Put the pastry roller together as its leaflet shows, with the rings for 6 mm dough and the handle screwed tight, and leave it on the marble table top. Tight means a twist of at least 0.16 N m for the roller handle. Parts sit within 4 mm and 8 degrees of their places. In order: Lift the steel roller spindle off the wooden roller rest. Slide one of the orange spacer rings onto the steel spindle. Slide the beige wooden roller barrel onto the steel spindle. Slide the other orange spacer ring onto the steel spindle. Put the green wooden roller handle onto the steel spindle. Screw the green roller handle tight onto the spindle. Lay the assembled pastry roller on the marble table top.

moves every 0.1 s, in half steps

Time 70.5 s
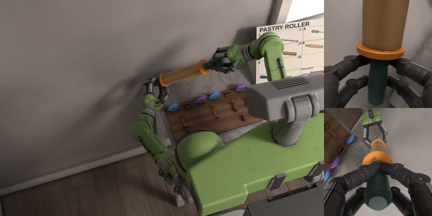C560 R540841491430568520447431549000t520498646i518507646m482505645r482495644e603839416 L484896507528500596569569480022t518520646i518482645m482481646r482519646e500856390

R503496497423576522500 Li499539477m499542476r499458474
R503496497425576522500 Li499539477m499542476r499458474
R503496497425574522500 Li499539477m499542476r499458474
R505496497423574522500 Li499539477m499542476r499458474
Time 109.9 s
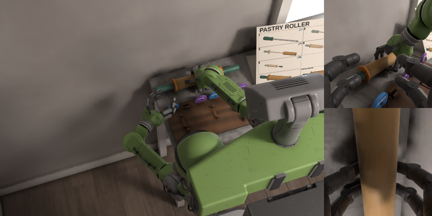C560 R529921527484584552475446580041t519472646i518529646m482529646r482472646e581843434 L492891482552509585586495449052t518534647i518466647m482466647r482534646e505853375

hold
R503500497t500517495i500475492m500475492r500524492
Rt500499500i500499500m500499500r500501500
Ri500501500m500501500r500499500
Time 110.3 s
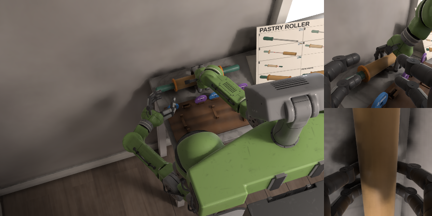C560 R529921527484584552475446580043t518472646i518530646m482530647r482471646e581843434 L492891482552509585586495449052t518534647i518466647m482466647r482534646e505853375

Rt500499500i500501500m500501500r500499500
Rt500498500i500501500m500501500r500499500
R503496495t500497500i500501500m500501500r500498500
R504492493t500489500i500507499m500507499r500491500
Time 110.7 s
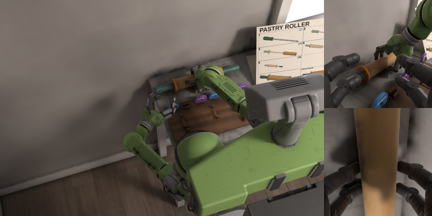C560 R529921527483584552475446580047t518470646i518533647m482533647r482469646e581843434 L492891483552509585586495449052t518534647i518466647m482466647r482534646e505853375

R504488491t500487500i500509499m500509499r500490500
R505478487t500488501i500507500m500507500
R509468479i500502500m500502500r500497500
R512458474502500500500t500500501
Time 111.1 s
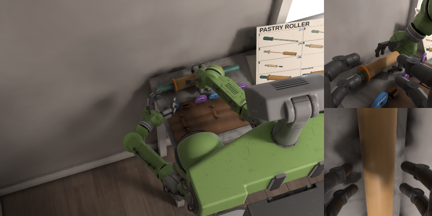C560 R530916524483584552475446580069t518456647i518541646m482541646r482460646e583845430 L492891482552509585586495449052t518534647i518466647m482466647r482534646e505853375

R515454469505498503500t500503500m500499500
R521450460510496508500t500504499
R528446455515494514500
R533444452519492516500t500501500
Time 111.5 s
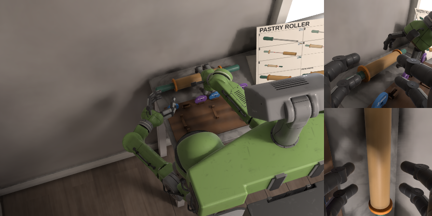C560 R534905516477579557476439575065t518460646i518540646m482540646r482460646e592850417 L492891482552509585586495449052t518534647i518466647m482466647r482534646e505853375

R533446454519492515500
R524458464514494511500
R515472479510496508500
R508488490
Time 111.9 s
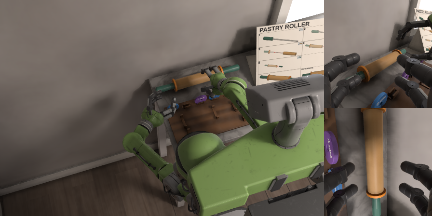C560 R539896508467570564479429567064t518460647i518540646m482540646r482460646e602853404 L492890482552509585586495449052t518534647i518466647m482466647r482534646e505853375

R503496497
hold
hold
hold
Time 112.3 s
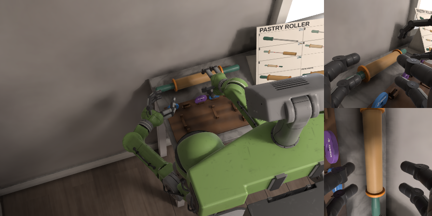C560 R539895508467569564479428566064t518460647i518540646m482540646r482460646e602854403 L492891483552509585586495449052t518534647i518466647m482466647r482534646e505853375

hold
hold
hold
hold
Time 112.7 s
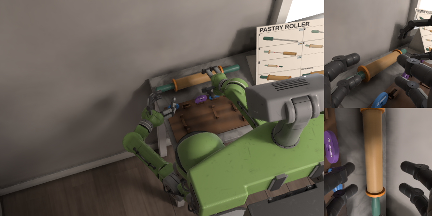C560 R539895508467569564479428566064t518460647i518540646m482540646r482460646e602854403 L492891482552509585586495449052t518534647i518466647m482466647r482534646e505853375

hold
hold
hold
hold
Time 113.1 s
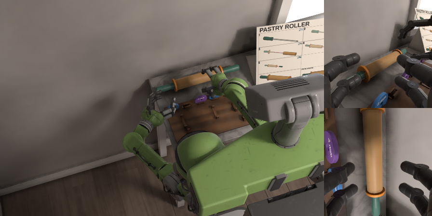C560 R539895508467569564479428566064t518460647i518540646m482540646r482460646e602854403 L492891482552509585586495449052t518534647i518466647m482466647r482534646e505853375

done
